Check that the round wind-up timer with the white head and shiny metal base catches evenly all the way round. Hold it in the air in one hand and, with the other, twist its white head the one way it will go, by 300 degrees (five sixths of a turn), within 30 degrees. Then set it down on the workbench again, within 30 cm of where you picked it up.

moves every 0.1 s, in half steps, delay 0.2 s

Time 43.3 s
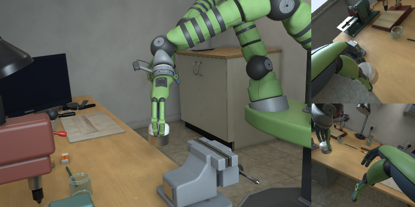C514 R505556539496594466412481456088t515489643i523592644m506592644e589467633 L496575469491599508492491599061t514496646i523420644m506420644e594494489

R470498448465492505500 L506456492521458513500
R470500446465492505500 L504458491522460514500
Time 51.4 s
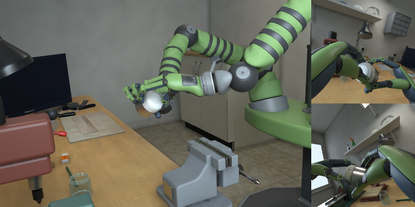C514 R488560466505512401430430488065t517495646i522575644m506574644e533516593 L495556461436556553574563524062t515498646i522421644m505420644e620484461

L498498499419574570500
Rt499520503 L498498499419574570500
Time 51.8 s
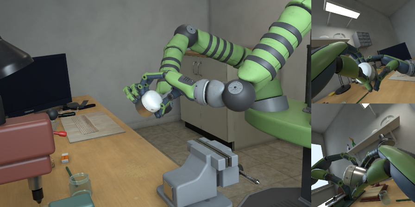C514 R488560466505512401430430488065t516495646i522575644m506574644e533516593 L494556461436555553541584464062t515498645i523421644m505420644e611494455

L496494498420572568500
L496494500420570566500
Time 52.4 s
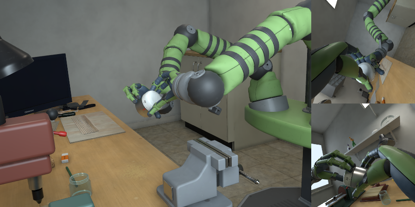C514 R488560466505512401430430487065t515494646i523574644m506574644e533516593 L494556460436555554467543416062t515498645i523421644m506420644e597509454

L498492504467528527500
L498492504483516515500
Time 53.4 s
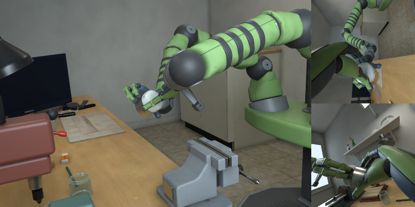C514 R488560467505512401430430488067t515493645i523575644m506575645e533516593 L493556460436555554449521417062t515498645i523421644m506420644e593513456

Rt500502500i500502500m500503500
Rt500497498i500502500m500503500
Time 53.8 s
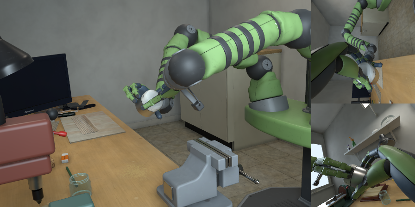C514 R488560467506513401430430487072t515491645i523578644m506578645e533516593 L493555461436555554448521417062t514498645i523421644m506420644e593513456

R497490575i500516499 L501498503502498496500
R494488602t500495498i500506499 L500498506505492489500
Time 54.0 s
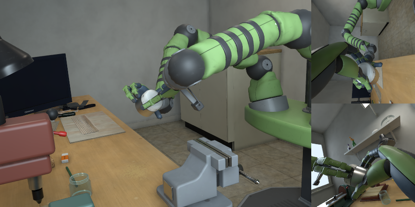C514 R488560469506513401430430487091t515483645i523591644m506589644e533515595 L493555460436555554448521417062t513498645i523421644m506420644e593513456

R494488619i500499500 L498500510503486477500
R494488628t500501500 L496500514500484468500
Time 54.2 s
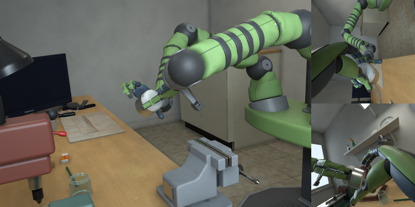C514 R488559476506513401430430487103t515478643i523597643m506595644e533513600 L493556461437556554450523417062t513498645i523421644m506420644e593513456

R495490626t500503499e513472583 L494502515495482461500
R495494617t500504499e513476577 L492504514490482457500
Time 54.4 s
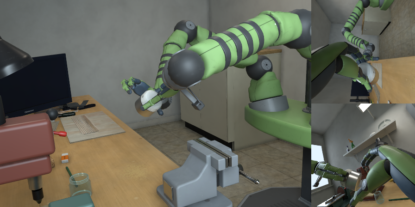C514 R487558484506513401430430487102t515479643i523596643m506596644e534509606 L493556461438559552454526415062t513498645i523421644m506420644e593512457

R496496602t500505500 L492508514485482457500
R496498587t500504502 L492510514482484456500t502477503i498519497
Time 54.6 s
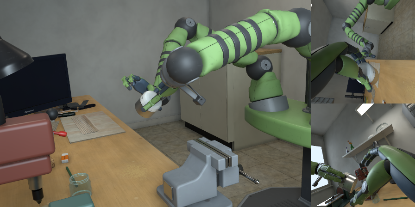C514 R486558494505513401430430487100t515481643i523596644m506596644e536507613 L493557462443566548461530413062t513498645i523421644m506420644e592512459

R499500565 L492516514481484457500
R499498539 L491518516479482457500
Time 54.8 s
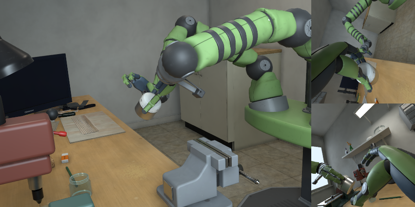C514 R486558504506513401430430487096t515484643i523596644m506596644e537505618 L492558463451577541471530409062t513498645i523421644m506420644e590512462

L492524514478482458500
L489528515478480458500
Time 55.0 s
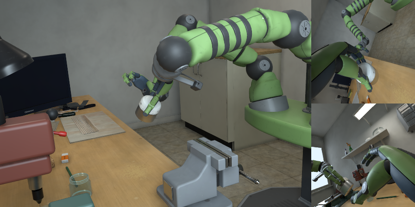C514 R486558508506513401430430487095t515485644i523596644m506596644e538504620 L492561464460585534479528406062t514497646i523421645m506420644e588514464

R502498501 L490536513478480460500
L489542515478480460500
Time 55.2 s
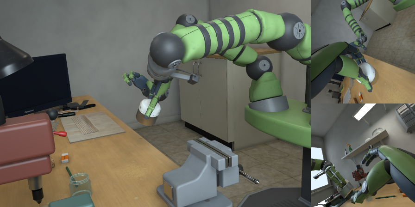C514 R486558509506513401430430487095t515486644i523596644m506596644e538504621 L491562464467590529485525404062t514497646i523421645m506420644e585516467

L492554514477478462500
L492566514476476464500t503477503i498519496
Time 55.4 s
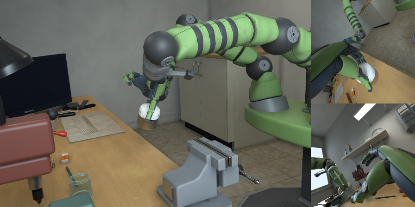C514 R486558509506513401430430487095t515486645i523596644m506596644e538504621 L490567465478596519495519402062t514497646i523421645m506420644e582520469

L492580514478474469500
L495594513480472474500
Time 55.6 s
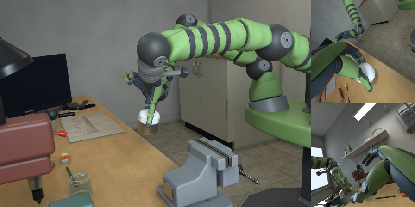C514 R486558509506513401430430487095t515486645i523596644m506596644e538504621 L490571466486598514501514401062t514497646i523421645m506420644e580524472

L497600507486476481500
L500594506493482491500
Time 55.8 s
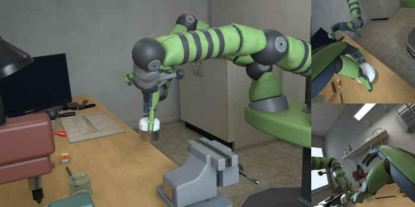C514 R486558509506513401430430487095t515486645i523596644m506596644e538504621 L490578466494600507510507401061t515497646i523421645m506420644e578526474

L502580501497490497500
L504560502
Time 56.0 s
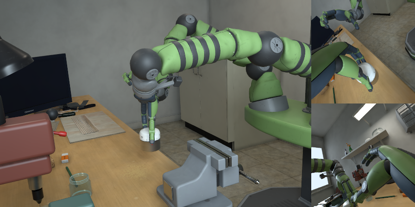C514 R486558509506513401430430487095t515486645i523596644m506596644e538504621 L489588467500600502518502402061t515497646i523421645m506420644e577527477

L504540502
hold
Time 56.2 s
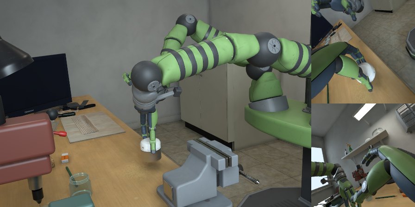C514 R486558509506513401430430487095t515486645i523596644m506596644e538504621 L489593467500600502520502402061t515497646i523421645m506420644e576527477

hold
L503502499
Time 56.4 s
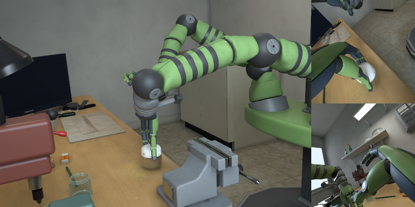C514 R486558509506513401430430487095t515486645i523596644m506596644e538504621 L489597467500600502520502402061t515497646i523421645m506420644e576527478

hold
hold
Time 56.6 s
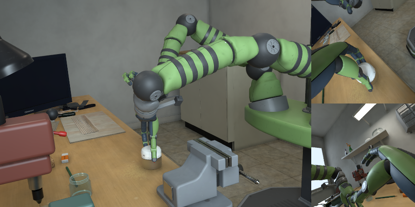C514 R486558509506513401430430487095t515486645i523596644m506596644e538504621 L489597467499600502520502402062t515497646i523421645m506420644e576527478

Lt501483502i498514497m500508498
Lt500494501i499505499m500503499
L503500499t500501500i500499500m500499500
Lt500501500i500499500m500499500
Lt500501500i500499500m500498500
L504494500t500502500i500498500m500498500
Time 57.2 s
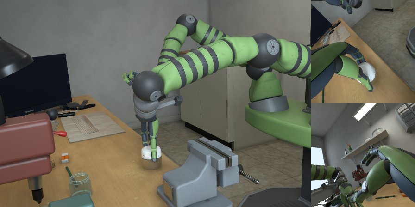C514 R486558509506513401430430487095t515486645i523596644m506596644e538504621 L489597467500600501520502402066t515499646i523418645m506418645e576527478

L504470500t500505499i500493500m500495500
L506440502t500513497i500488499m500490499
L508404501500500500500t500513500i500488499m500488499
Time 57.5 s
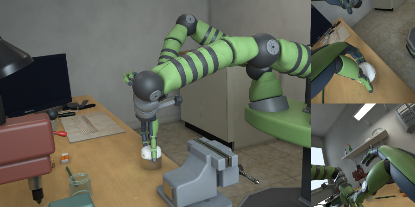C514 R486558509506513401430430487095t515486645i523596644m506596644e538504621 L490596467500600502520502402070t515501645i523416645m506416645e576527478

L514382504t500505501
L522376505t500505500
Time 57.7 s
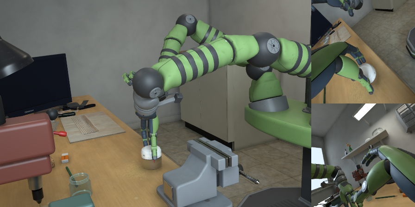C514 R486558509506513401430430487095t515486645i523596644m506596644e538504621 L490589467500600502520502402088t515510645i523407644m506408644e577525478

L529384508t500503499
L536402508
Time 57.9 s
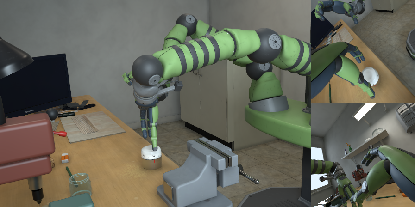C514 R486558509506513401430430487095t515486645i523596644m506596644e538504621 L491579467500600502520502402093t515512645i523404644m506404644e579521478

L538424507
L531454504
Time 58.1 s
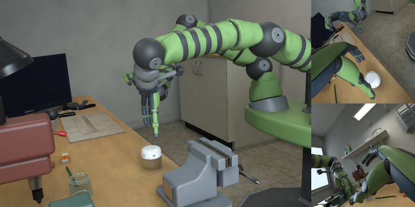C514 R486558509506513401430430487095t515486645i523596644m506596644e538504621 L493570468499600501520502402096t515515645i523404644m506404644e581515479

L518476503
hold
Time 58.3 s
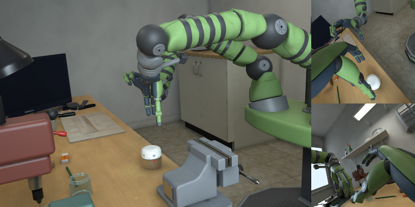C514 R486558509506513401430430487095t515486645i523596644m506596644e538504621 L496566468500600501520502402096t515515645i523404644m506404644e584510480

hold
hold
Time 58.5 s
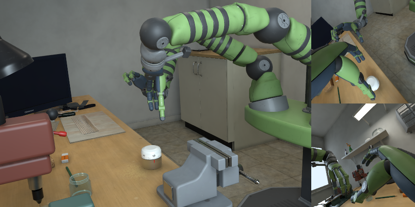C514 R486558509506513401430430487095t515486645i523596644m506596644e538504621 L497565469500600502520502402096t515515645i523404644m506404644e584509480

hold
hold
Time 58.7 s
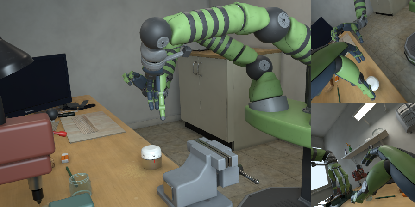C514 R486558509506513401430430487095t515486645i523596644m506596644e538504621 L497565469500600502520502402096t515515645i523404644m506404644e584509480

L503498499
hold
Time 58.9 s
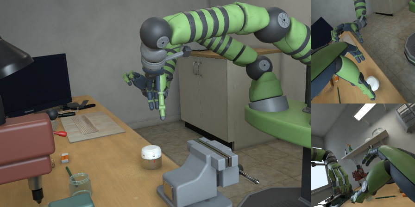C514 R486558509506513401430430487095t515486645i523596644m506596644e538504621 L497565469500600502520502402096t515515645i523404644m506404644e584510480

hold
hold
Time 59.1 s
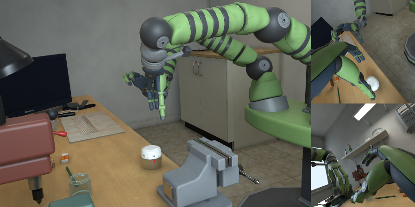C514 R486558509506513401430430487095t515486645i523596644m506596644e538504621 L497565468500600502520502402096t515515645i523404644m506404644e584510480

hold
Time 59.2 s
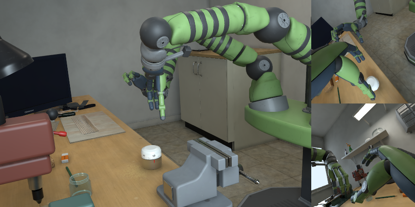C514 R486558509506513401430430487095t515486645i523596644m506596644e538504621 L497565468500600502520502402096t515515645i523404644m506404644e584510480

hold
hold
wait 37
done
